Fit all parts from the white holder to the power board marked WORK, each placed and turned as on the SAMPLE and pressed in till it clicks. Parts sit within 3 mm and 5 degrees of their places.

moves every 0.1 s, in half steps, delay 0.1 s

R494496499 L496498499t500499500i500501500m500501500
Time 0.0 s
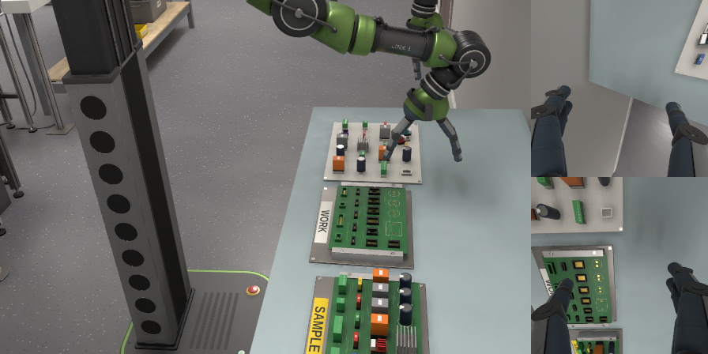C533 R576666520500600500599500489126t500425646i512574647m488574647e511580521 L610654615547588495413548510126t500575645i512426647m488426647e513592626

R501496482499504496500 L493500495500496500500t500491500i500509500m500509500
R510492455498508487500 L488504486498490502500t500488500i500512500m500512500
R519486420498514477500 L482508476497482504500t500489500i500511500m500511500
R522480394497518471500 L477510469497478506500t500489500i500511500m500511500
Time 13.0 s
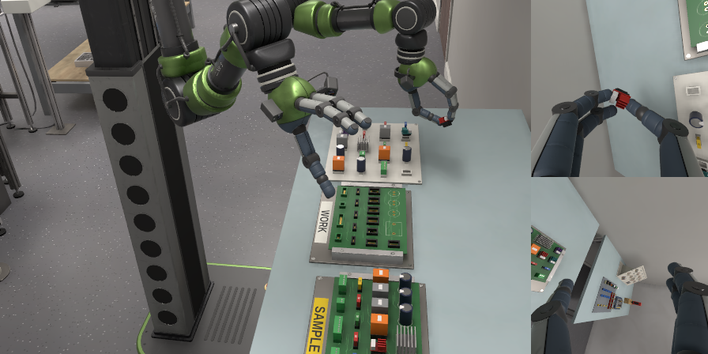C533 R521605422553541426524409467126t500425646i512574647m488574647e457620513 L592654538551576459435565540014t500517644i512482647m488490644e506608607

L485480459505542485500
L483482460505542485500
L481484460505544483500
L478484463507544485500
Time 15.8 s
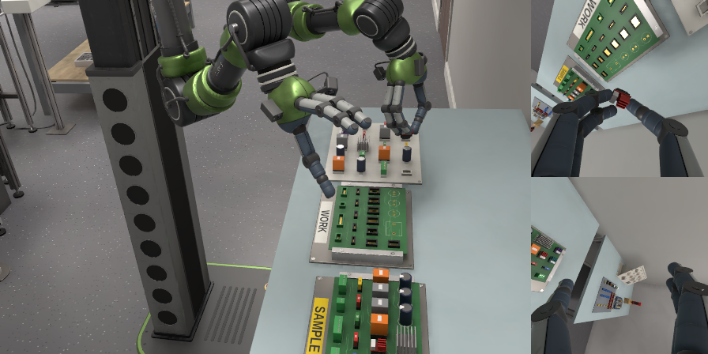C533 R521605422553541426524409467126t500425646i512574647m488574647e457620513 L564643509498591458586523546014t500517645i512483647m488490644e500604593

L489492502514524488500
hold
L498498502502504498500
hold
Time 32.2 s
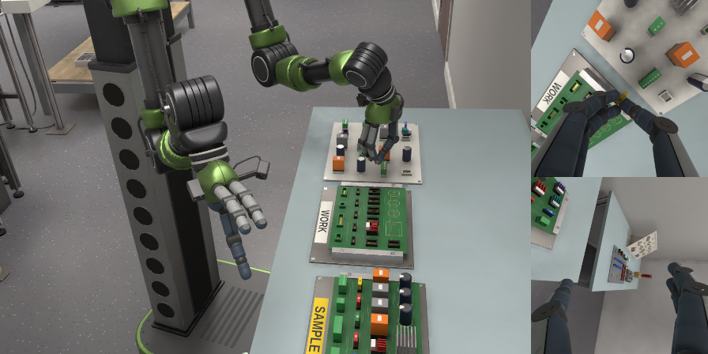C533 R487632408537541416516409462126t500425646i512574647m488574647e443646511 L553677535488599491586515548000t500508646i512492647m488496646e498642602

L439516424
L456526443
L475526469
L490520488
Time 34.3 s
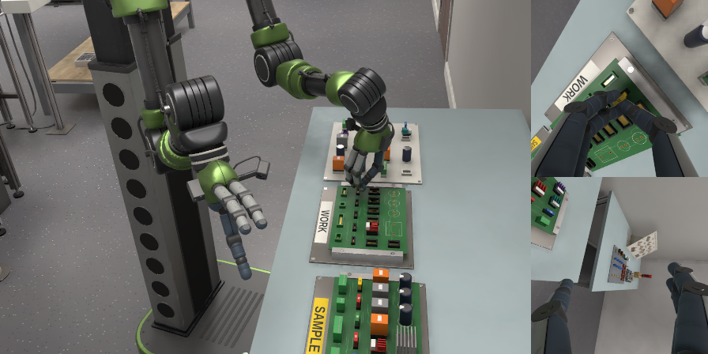C533 R487632408537541416516409462126t500425646i512574647m488574647e443646511 L543684521475597491582526551000t500505644i512493647m488498645e500637592

L497508504503504486500
L497510504
L497516504
L497522506t500490495
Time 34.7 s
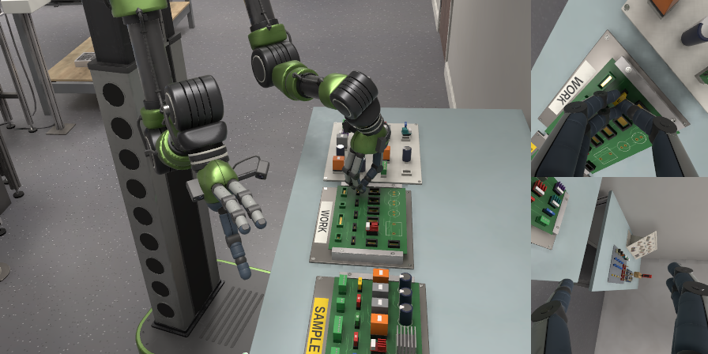C533 R486632408537541416516409462126t500425646i512574647m488574647e443646511 L543686521482598493585519549000t500505644i512493647m488498645e498638593

L499520506
hold
L497514506t500493498i500516492
hold
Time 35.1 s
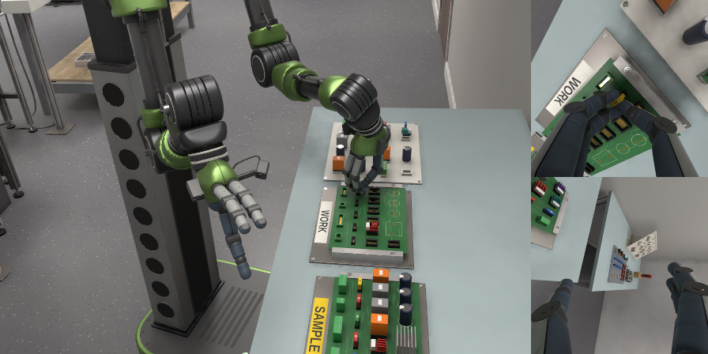C533 R486632408537541416516409462126t500425646i512574647m488574647e443646511 L543687521482598493585519549000t500503642i512492647m488498645e498638593

hold
L497506504
L498500502t500495498i500513494m500505497
Lt500498499i500504498m500502499
L500500502t500501500i500499500m500499500
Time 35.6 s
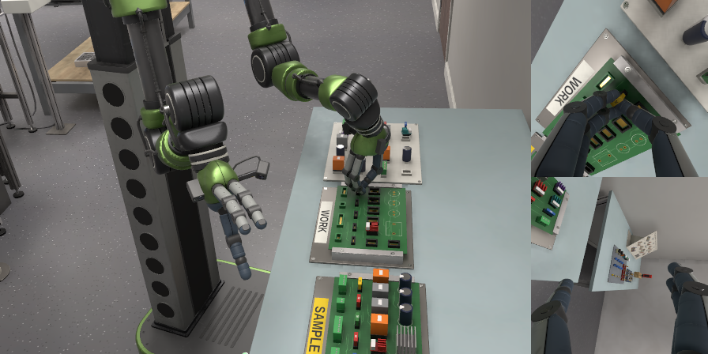C533 R487632408537541416516409462126t500425646i512574647m488574647e443646511 L543686521482598493585519549000t500503643i512492647m488498645e498638593

Lt500502500i500498500m500498500
Lt500503500i500497500m500497500
Lt500504500i500497499m500496500
Lt500509502i500496499m500492501
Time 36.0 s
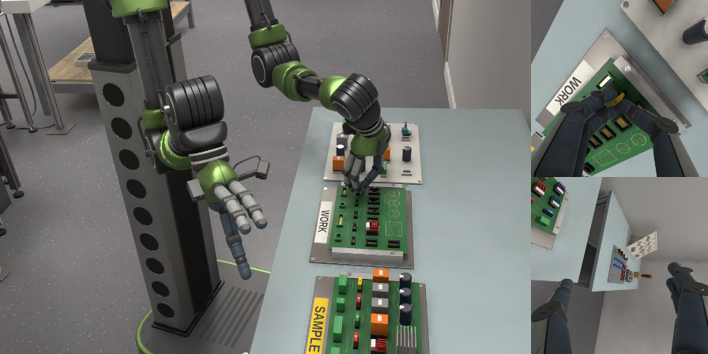C533 R487632408537541416516409462126t500425646i512574647m488574647e443646511 L543686521482598493585519549000t500506643i512488648m488495645e498638593

Lm500493501
Li500499500m500494501
Lt500503501
L498496502
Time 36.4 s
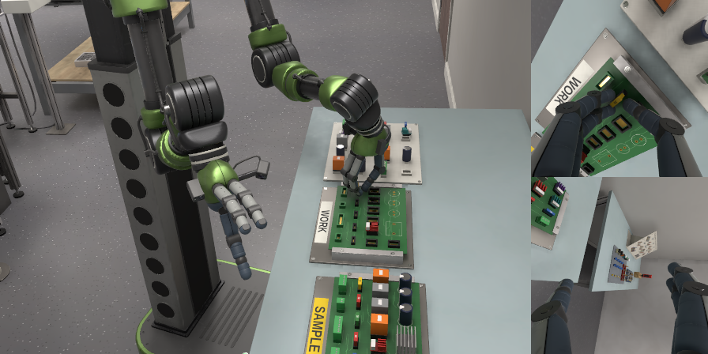C533 R487632408537541416516409462126t500425646i512574647m488574647e443646511 L543687521482598493585519549010t500513645i512486647m488487646e498638593

L498486502
L498474502
L495464503497502495500
L491462502496502489500
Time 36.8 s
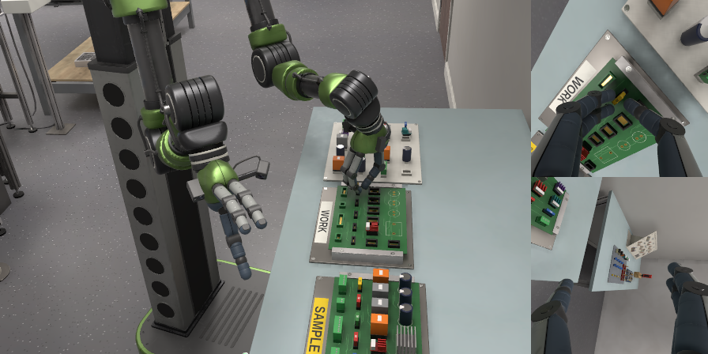C533 R487632408537541416516409462126t500425646i512574647m488574647e443646511 L543683521482598493585519549012t500515645i512486647m488486646e498638593

L479472502495504485500
L469482502495504485500
L473494501496502489500
L486496501
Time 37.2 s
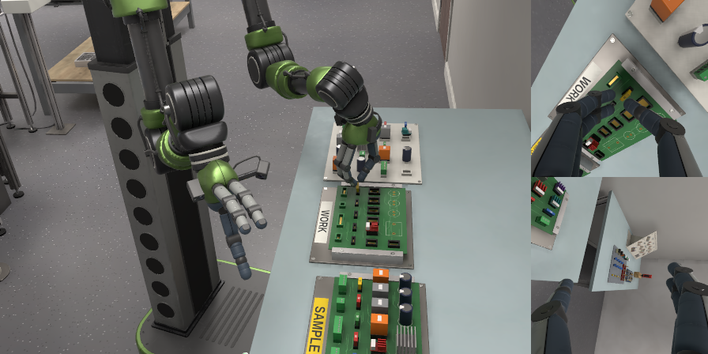C533 R487632408537541416516409462126t500425646i512574647m488574647e443646511 L539679521491599490587513547012t500515645i512486647m488486646e494640596

hold
hold
hold
L496504499
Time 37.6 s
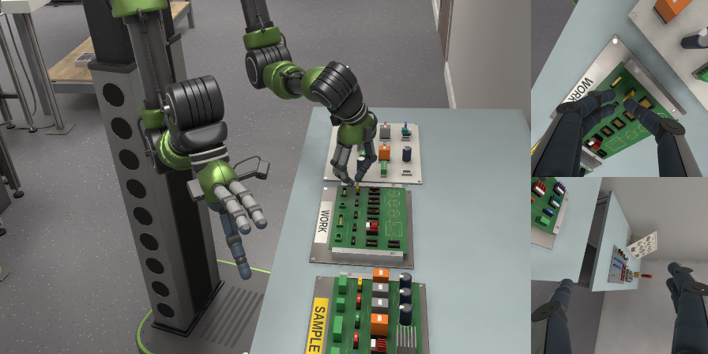C533 R487632408537541416516409462126t500425646i512574647m488574647e443646511 L539679521491599490587513547012t500515645i512486647m488486646e494640596

L494510499
L496514499
L501514504
L506512509
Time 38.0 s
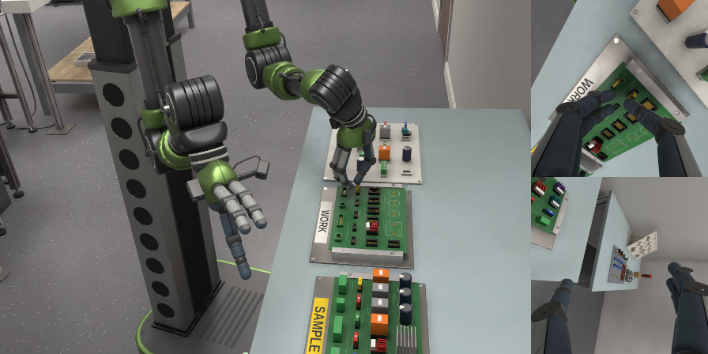C533 R487632408537541416516409462126t500425646i512574647m488574647e443646511 L538681520491599490587513547011t500514645i512486647m488486646e494640596

L508512512
L508514510t500504502
L507516507
L507516507t500508503
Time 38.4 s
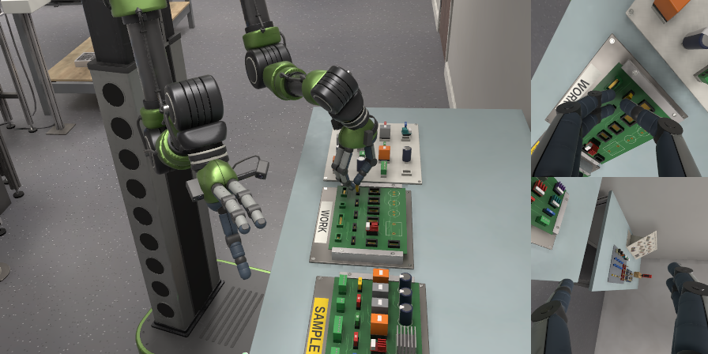C533 R486632408537541416516409462126t500425646i512574647m488574647e443646511 L539682521491599490587513547006t500509643i512486647m488486646e494640596

L505516507t500510504
Lt500511504
Lt500513505
Lt500514505
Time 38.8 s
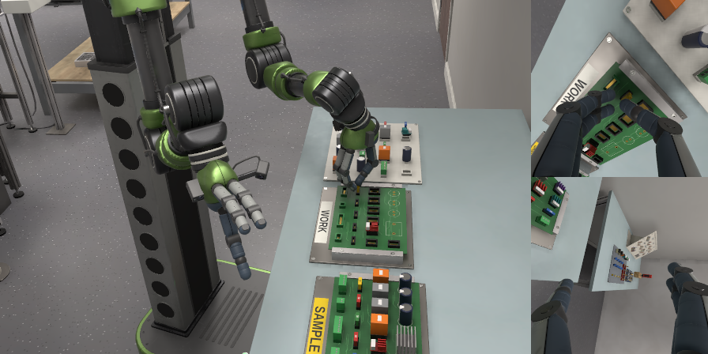C533 R486632408537541416516409462126t500425646i512574647m488574647e443646511 L540683522491599489587513547006t500509643i512486647m488486646e494640597

Lt500515505
L501512506t500517506
Lt500518506
Lt500518506
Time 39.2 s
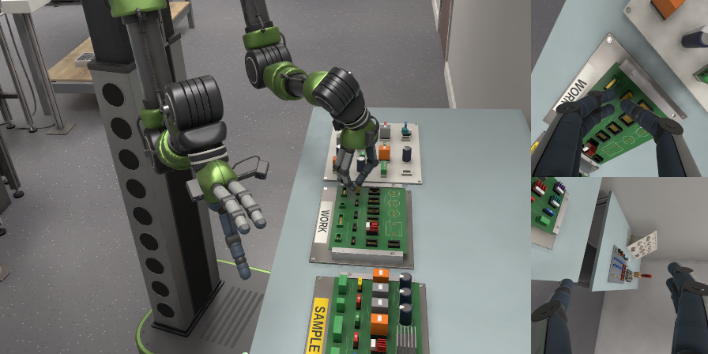C533 R486632408537541416516409462126t500425646i512574647m488574647e443646511 L540683522492599489587513547007t500510643i512486647m488486646e494640597

Lt500519506
Lt500519505
L495508503t500519505
L492500501t500519505
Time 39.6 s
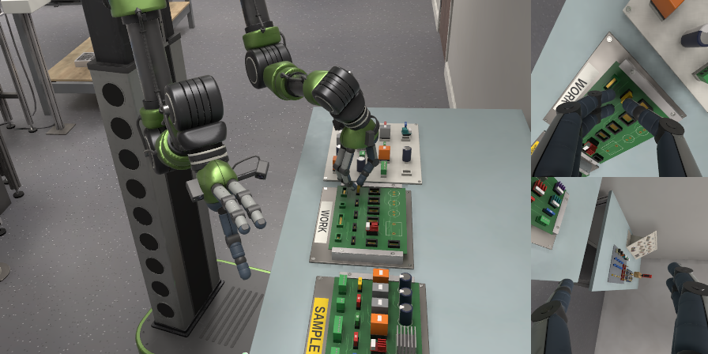C533 R486632408537541416516409462126t500425646i512574647m488574647e443646511 L540682521492599489587512547011t500514645i512486647m488486646e494640597

L488492500
L490482500
L495450505t500493498
L501420516t500486497
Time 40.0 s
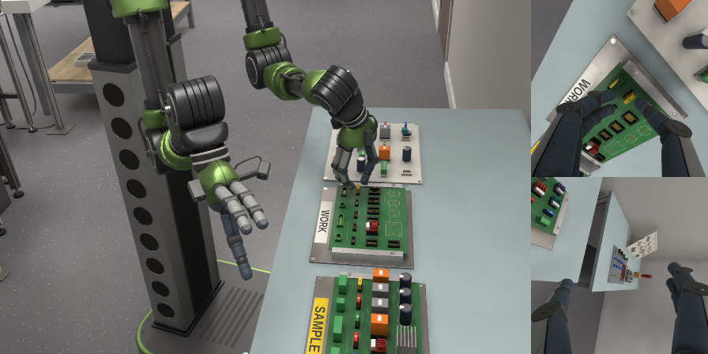C533 R487632408537541416516409462126t500425646i512574647m488574647e443646511 L539679521491599490587513547026t500529649i512486647m488486646e494640596

L514414545t500487497
L530426579t500493498
L543458610502500502500
L548484625
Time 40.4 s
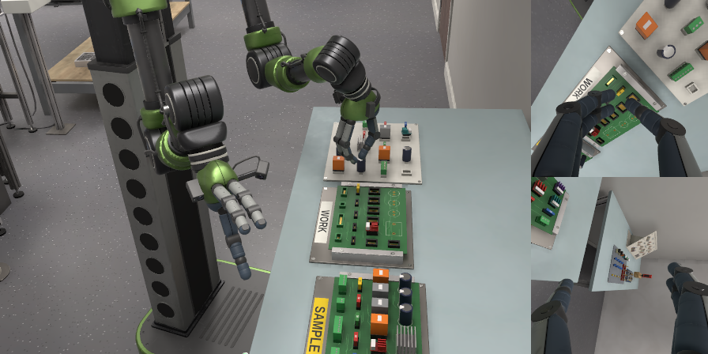C533 R487632408537541416516409462126t500425646i512574647m488574647e443646511 L543667532491599489587513547013t500516646i512486647m488486646e495642600

L551502631502502502500
L551510631
L551512631t500499500
L549512631500500502500
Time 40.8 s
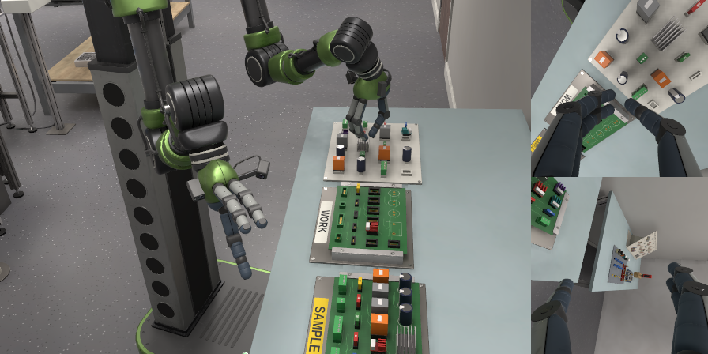C533 R487632408537541416516409462126t500425646i512574647m488574647e443646511 L551667551490599490588514546013t500516646i512486647m488486646e494645610

L551512631
L551512631
L551512631502500500500
L549514633
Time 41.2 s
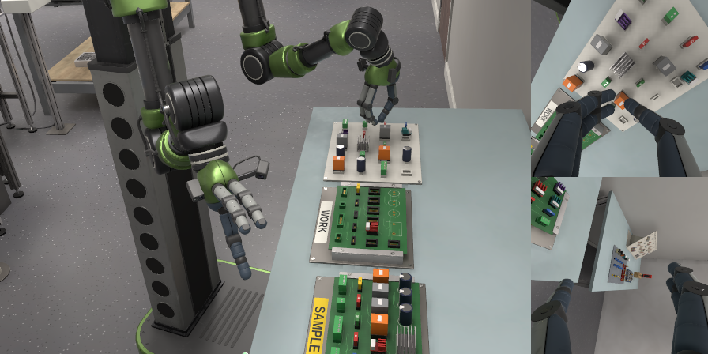C533 R487632408537541416516409462126t500425646i512574647m488574647e443646511 L560669574488599489587515546012t500515646i512486647m488486646e491647620

L549522629502500500500
L546538623
L537556598
L524572568
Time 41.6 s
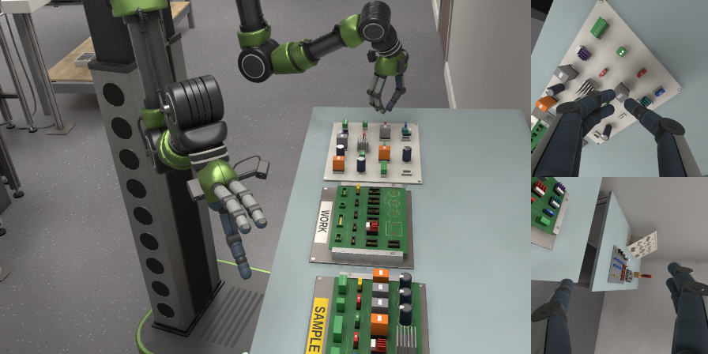C533 R487632408537541416516409462126t500425646i512574647m488574647e443646511 L569674595487599489587516546012t500515646i512486647m488486646e488647626

L512564535
L503544515
L499522504
L498508502500500500500
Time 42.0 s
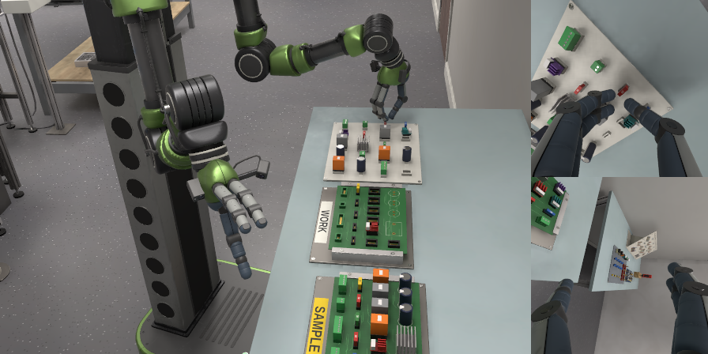C533 R487632408537541416516409462126t500425646i512574647m488574647e443646511 L572684602488599490587516546012t500515646i512486647m488486646e485648628

hold
hold
L498510502
L498520502
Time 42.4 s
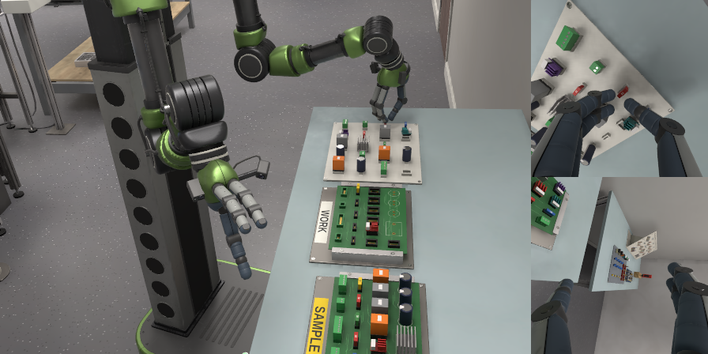C533 R487632408537541416516409462126t500425646i512574647m488574647e443646511 L572685602487599490587516546012t500515646i512486647m488486646e485648628

L498526502
L498522500
L500516500
L498510500
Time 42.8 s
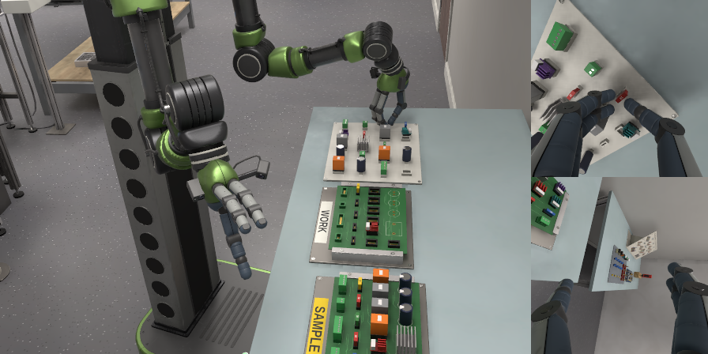C533 R487632408537541416516409462126t500425646i512574647m488574647e443646511 L572689601487599490587516546012t500515646i512486647m488486646e484648628

L500504502
hold
hold
Lt500494500i500506500m500504501
hold
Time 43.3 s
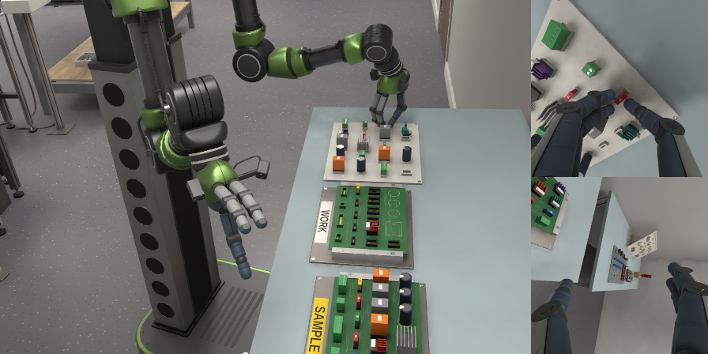C533 R487632408537541416516409462126t500425646i512574647m488574647e443646511 L572690601487599490587516546012t500515646i512486647m488486646e484648628

Lt500494500i500506500m500505500
Lt500494500i500506500m500506500
L498496502t500498499i500502499m500502499
L498490502t500497498i500504498m500502499
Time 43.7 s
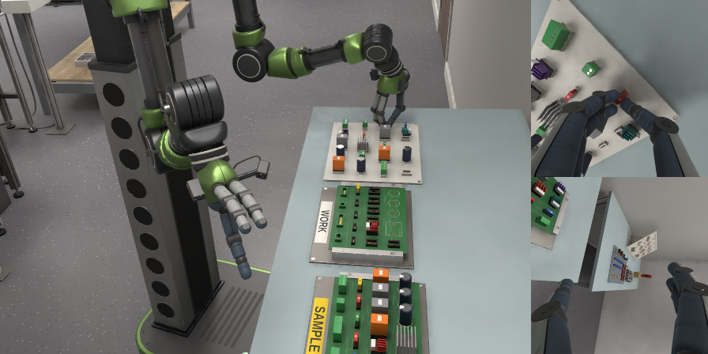C533 R487632408537541416516409462126t500425646i512574647m488574647e443646511 L572690602487599490587516546000t500509646i512491648m488491647e484648628

L498482502
L500472502t500496498i500505498m500503499
L497454493t500496499
L492430478
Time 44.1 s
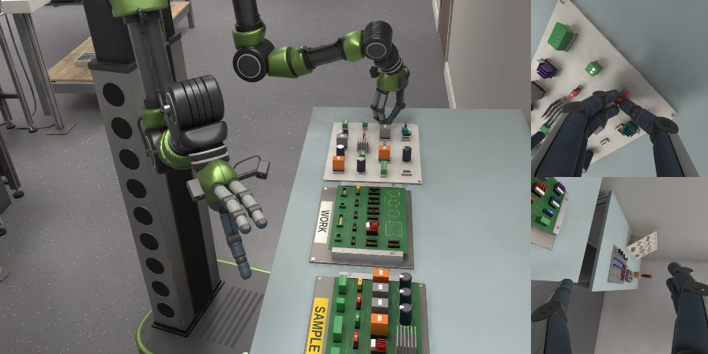C533 R487632408537541416516409462126t500425646i512574647m488574647e443646511 L572687602487599490587516546000t500508645i512492647m488494646e484648628

L481426450
L469442415
L462468389
L457488372
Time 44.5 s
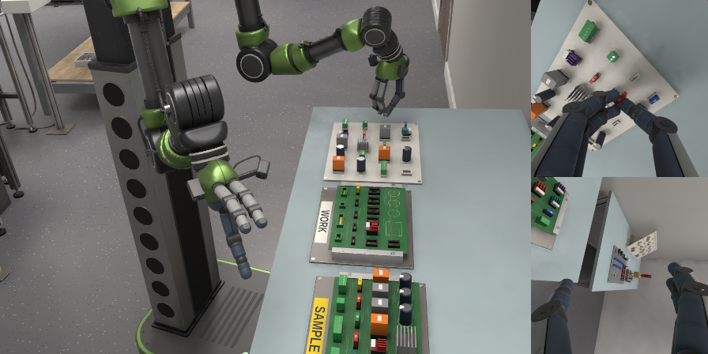C533 R487632408537541416516409463126t500425646i512574647m488574647e443646511 L569676594488599490587516546000t500507645i512492647m488495646e487647626

L455500368
L453504367500498500500
L453506369
L453506367
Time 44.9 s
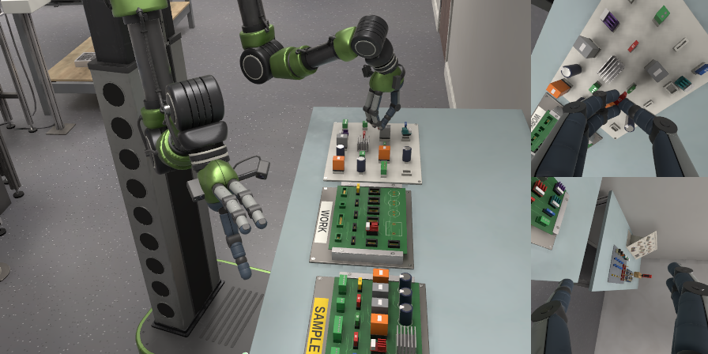C533 R487632408537541416516409462126t500425646i512574647m488574647e443646511 L562675571488599491587515547000t500507645i512492647m488495646e490647620

L455506370
L455506368
L455506370500498502500
L455506368
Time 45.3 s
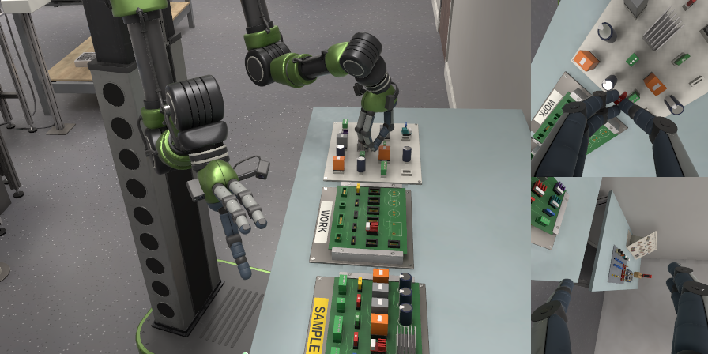C533 R487632408537541416516409462126t500425646i512574647m488574647e443646511 L553677545488599491587515547000t500507645i512492647m488495646e495644607

L455506370
L455506370
L457508380
L464514398
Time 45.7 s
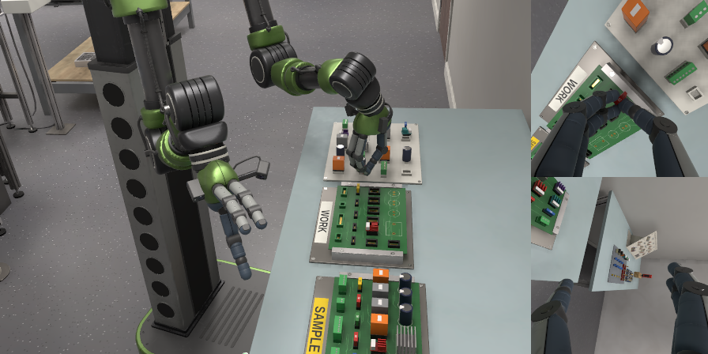C533 R487632408537541416516409462126t500425646i512574647m488574647e443646511 L546678525488599491586515548000t500507645i512492647m488495646e497639596

L474518430
L486516465
L494512489
L498506500498498500500
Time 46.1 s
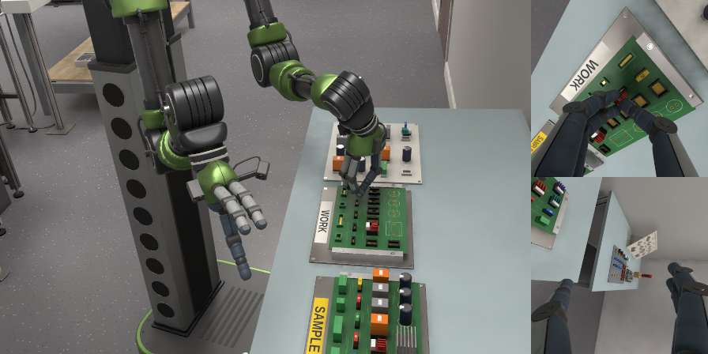C533 R487632408537541416516409462126t500425646i512574647m488574647e443646511 L541681511487599491586515548000t500507645i512492647m488495646e498635586

hold
hold
L499498504
hold
L501498504501500504500t500494498i500509497m500503499
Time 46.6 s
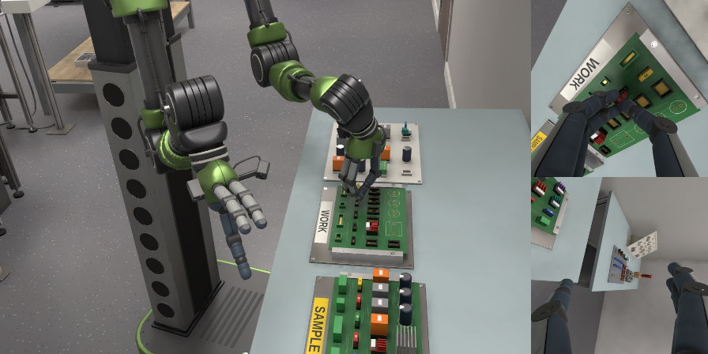C533 R487632408537541416516409462126t500425646i512574647m488574647e443646511 L540682510488599491586515549000t500507645i512492647m488495646e498635586

L502502502502498513500t500489495i500513495m500506497
L504504503502496521500t500486493i500515493m500509496
L504506503502496525500
L504506503502496521500i500515493
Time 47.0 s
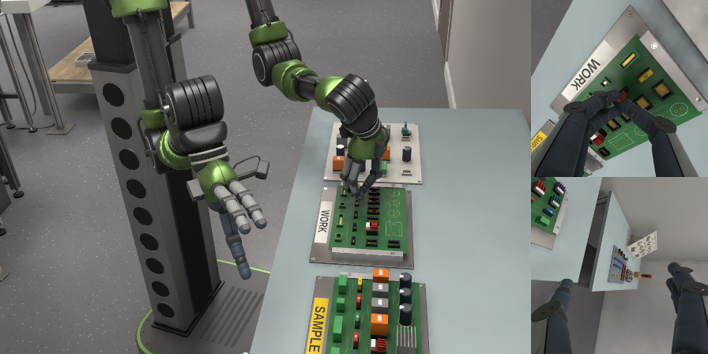C533 R487632408537541416516409462126t500425646i512574647m488574647e443646511 L541682510482598492584520550000t500505645i512492647m488497645e500634585

L502506502t500489495
hold
L499502504
hold
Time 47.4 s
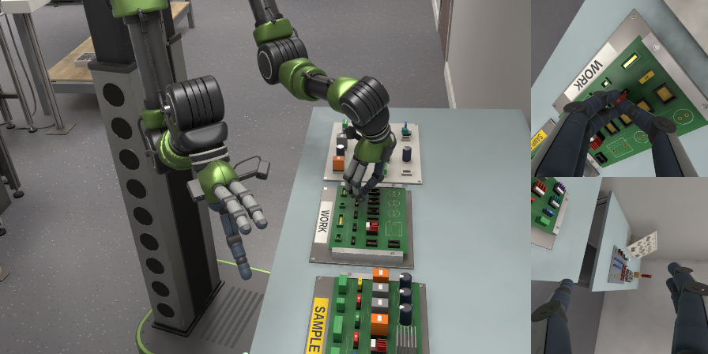C533 R487632408537541416516409462126t500425646i512574647m488574647e443646511 L541684510473596492581527551000t500505644i512492647m488498644e503632583

hold
L500498502
hold
L500498502498500498500
L497502504496498491500
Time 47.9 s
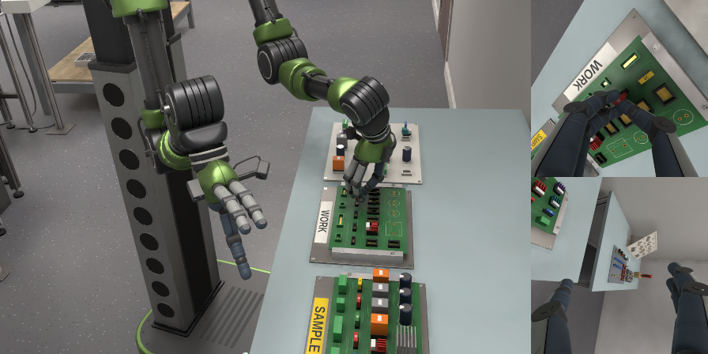C533 R487632408537541416516409462126t500425646i512574647m488574647e443646511 L541684510473596492581527551000t500505645i512492647m488498644e503632583

L495506503494498489500
L495510505i500516492
L497514506
L497520506
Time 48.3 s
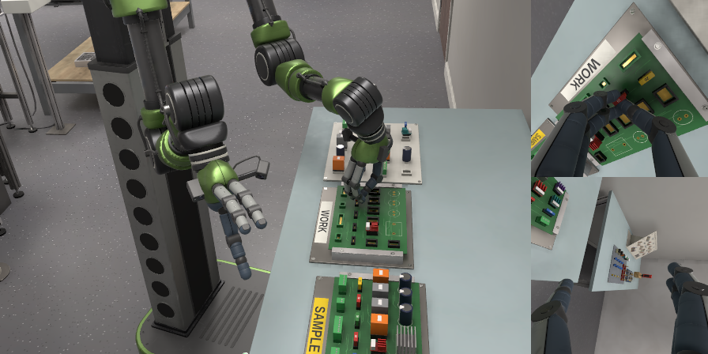C533 R487632408537541416516409462126t500425646i512574647m488574647e443646511 L541685511478597489582524551000t500505644i512493647m488498644e501634585

L497520506
L497518506
hold
hold
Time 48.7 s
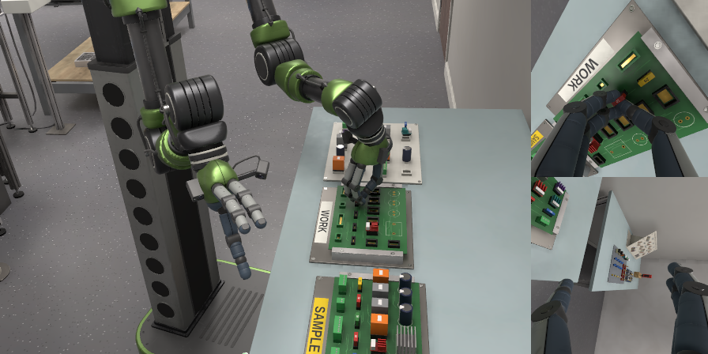C533 R486632408537541416516409462126t500425646i512574647m488574647e443646511 L541686511478597489582524551000t500504644i512492647m488498645e501634585

L497506504t500491496i500517492
L498498502t500494498i500513495m500505498
Lt500498499i500505498m500502499
Lt500501500i500499500m500499500
Lt500501499i500498500m500498500
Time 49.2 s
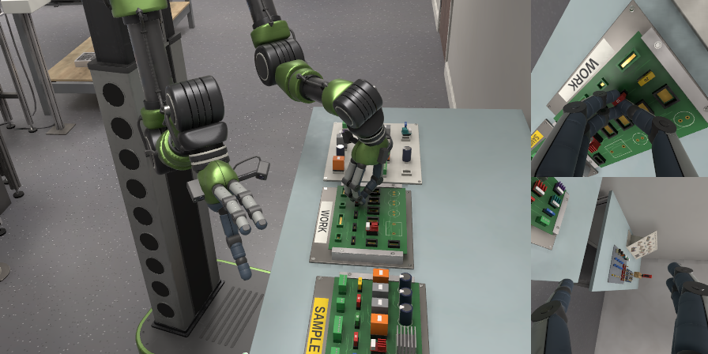C533 R487632408537541416516409462126t500425646i512574647m488574647e443646511 L541686511478597489582524551000t500505644i512492647m488498645e501634585

Lt500502500i500497500m500497500
Lt500504500i500496500m500496500
Lt500508501i500495499m500492501
Lt500508501i500497499m500492501
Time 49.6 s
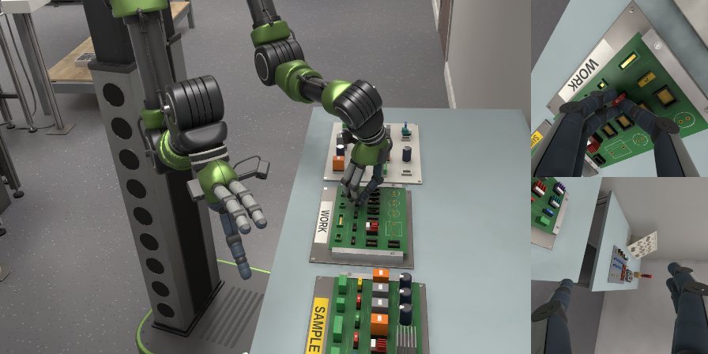C533 R487632408537541416516409462126t500425646i512574647m488574647e443646511 L541686511478597490582524551000t500508644i512488647m488494645e501634585

hold
Lm500497501
L500496502m500498501
L500486502
L498474502500500498500i500501500
